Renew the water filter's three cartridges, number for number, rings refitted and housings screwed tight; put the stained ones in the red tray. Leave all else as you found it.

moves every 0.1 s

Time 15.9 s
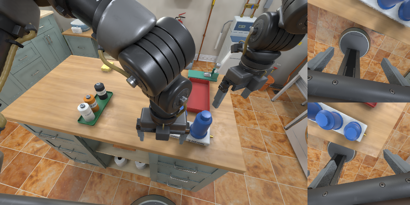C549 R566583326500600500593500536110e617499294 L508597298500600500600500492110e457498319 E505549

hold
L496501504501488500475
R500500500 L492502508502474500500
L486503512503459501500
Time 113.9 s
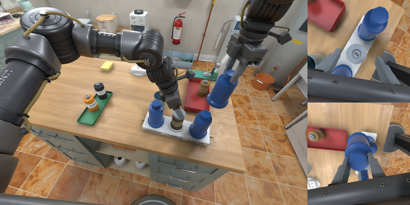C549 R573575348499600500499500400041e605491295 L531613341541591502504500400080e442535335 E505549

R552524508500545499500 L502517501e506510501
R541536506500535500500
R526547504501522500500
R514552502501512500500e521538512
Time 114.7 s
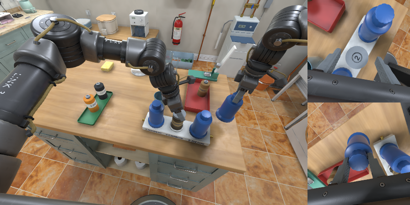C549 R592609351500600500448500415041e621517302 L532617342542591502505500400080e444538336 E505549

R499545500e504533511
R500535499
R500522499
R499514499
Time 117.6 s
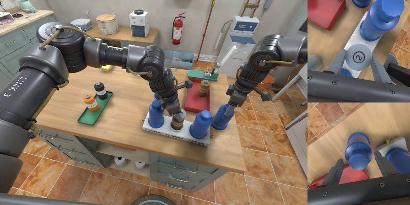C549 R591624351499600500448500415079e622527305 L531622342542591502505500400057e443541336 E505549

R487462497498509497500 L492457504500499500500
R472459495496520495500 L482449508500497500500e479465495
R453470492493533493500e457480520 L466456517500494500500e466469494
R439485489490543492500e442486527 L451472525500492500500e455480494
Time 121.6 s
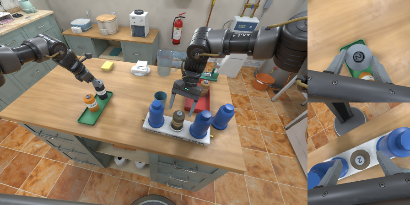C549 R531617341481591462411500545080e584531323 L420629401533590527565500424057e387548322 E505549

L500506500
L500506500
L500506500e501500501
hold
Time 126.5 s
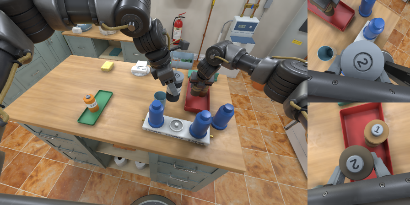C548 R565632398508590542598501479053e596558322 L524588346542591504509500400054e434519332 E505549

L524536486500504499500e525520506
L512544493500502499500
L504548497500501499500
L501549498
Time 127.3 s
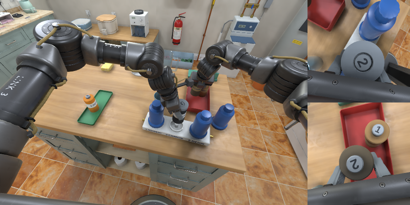C549 R565631397508590542598501479053e596558322 L531623342542591502504500400054e443542336 E505549

L499522499
L499510499
hold
hold
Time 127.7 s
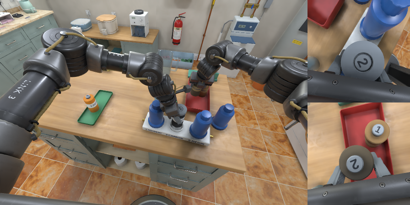C549 R565632397508590542598501479053e596558322 L531628342542591502505500400054e443546337 E505549

L500500499
L500502500
L501504500
L501506500
L501506499
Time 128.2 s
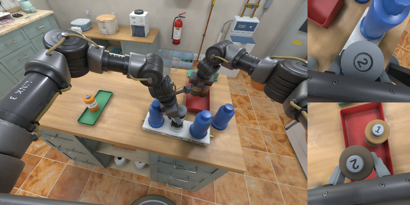C549 R565632397508590542598501479053e596558322 L532630342542591502505500400054e444547337 E505549

L500506499
L500505500
L500506500
L500506500
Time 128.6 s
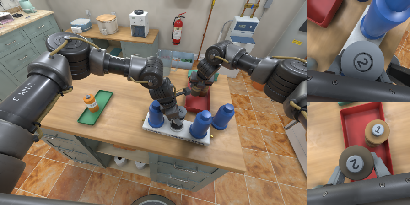C549 R565632397508590542598501479053e596558322 L532632342542591502505500400054e444549337 E505549

L500506499
L500505499
L500506499
L499506500
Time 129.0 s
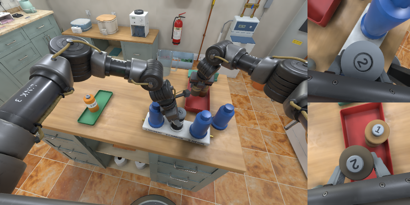C549 R565632397508590542598501479053e596558322 L532635342542591502505500400054e444551337 E505549

L499506500
L499505500500499501500
L500504499
L500503499
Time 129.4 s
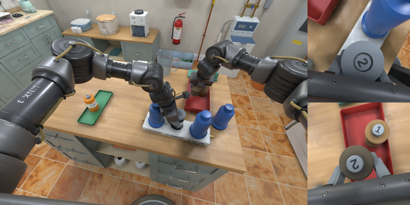C549 R565632397508590542598501479053e596558322 L532637342542591502505500400054e445552337 E505549

hold
hold
hold
L500500500500500500500
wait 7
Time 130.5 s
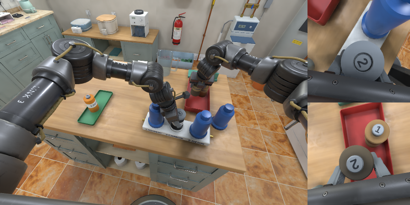C549 R565632397508590542598501479053e596558322 L532637342542591503505500400054e445552337 E505549

R500512500499500499500 L500500500500500500520
R500525499
R499531499
R500526499
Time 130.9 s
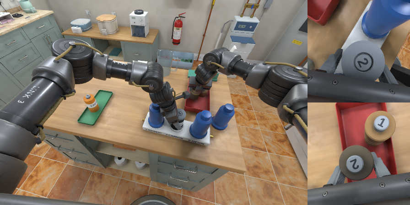C549 R565640397509591541598500479053e594562322 L532637342542591502505500400074e445552337 E505549

R500517499
R500512498
hold
R500502500500500500519
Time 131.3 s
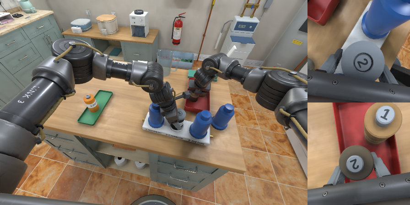C549 R565644397509591541598500479053e594566322 L532637342542591503505500400074e445552337 E505549

R500500500
hold
hold
R500498500500500500508 L500498499
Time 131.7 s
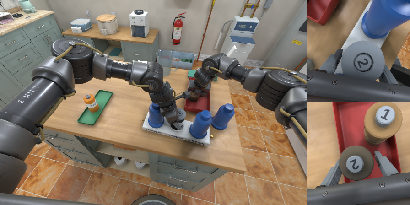C549 R565644397509591541598500479079e594566321 L532637342542591502505500400074e445552337 E505549

R500487500 L500489499
R499472500 L499478500
R500453499500499500500 L499461500
R500443497499494500500e510464500 L498448499
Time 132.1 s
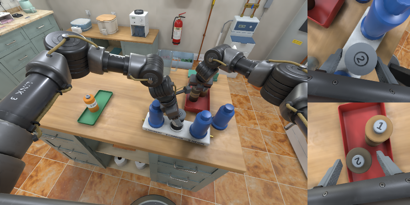C549 R565632397509591541598500480080e595561321 L531627342542591503506500400074e444547337 E505549

R504451490497478500500e526467493 L492441495
R507469481494460500500e537476487 L482445490
R511485475493448499500e540485483 L466460484
R511492474493444498500e532487486 L454477478499501500500
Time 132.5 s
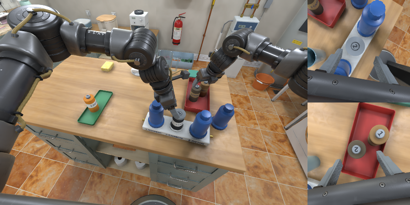C548 R567621390490593534595499532080e606551318 L522608338542591503506501400074e435533336 E505549

R510495473493443497500e520486490 L444494475
R510495473494443496500e510484494 L440503474
R511494473495444495500e501481498 L441507473
R514493472496444495500e496476500 L446506474
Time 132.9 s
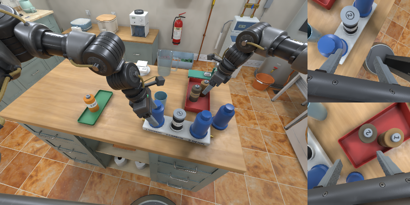C549 R572619380477596514548499588080e613544315 L501608328543590502505500400074e415532332 E505549

R515494472497445494500e492472501 L459505479
R517494472498444493500e489473502 L471504485
R518494474499444493500e489474501 L484503492
R518494475501444493500
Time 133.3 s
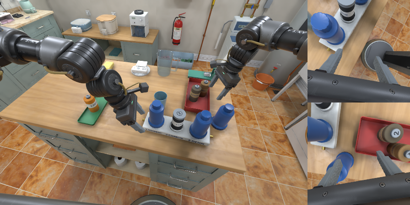C548 R578616370482598496476500597080e610535315 L491610323542590502505500400074e403533329 E505549

R518494476502444493500
R518494475503444494500
R518494476504444495500
R517494477505444496500
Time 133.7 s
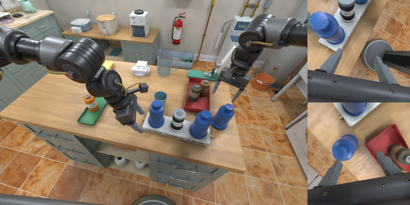C549 R585614360495600492417500555080e611526312 L491610323542591502505500400074e402533328 E505549

R516493478506444497500
R515494479506447498500
R513495482505456499500
R510496486504466500500e518495485
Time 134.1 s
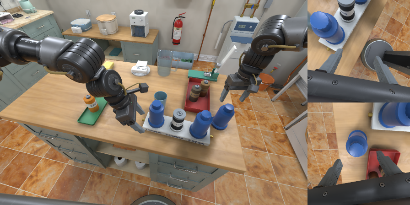C548 R590612353501600498400501493080e618519306 L491610323542591502505500400074e402533329 E505549

R505497493502481501500e512500491
hold
R499500501500499500500
hold
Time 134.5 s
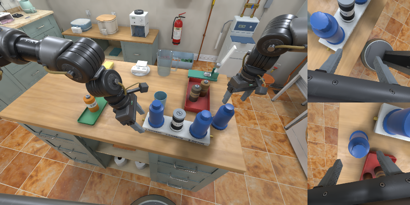C549 R591612352500600500402500482080e621519303 L491610323542591502505500400074e402533328 E505549

R499500500
R500505499500501500484
R500515499
R500525499500500500481
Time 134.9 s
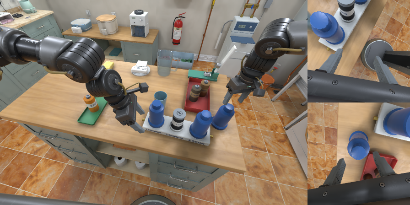C548 R591615352500600500402500482060e621520304 L491610323542591502505500400074e402533329 E505549

R500531499e505525506
R500529500e506526505
R500522500
R500513500501500500470
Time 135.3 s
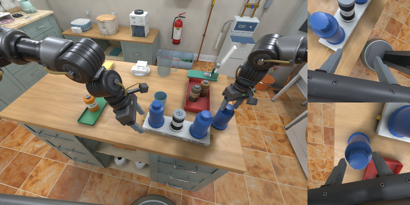C549 R591625352500600500402500482053e622529306 L491610323542591502505500400074e402533328 E505549

hold
hold
hold
R500493500
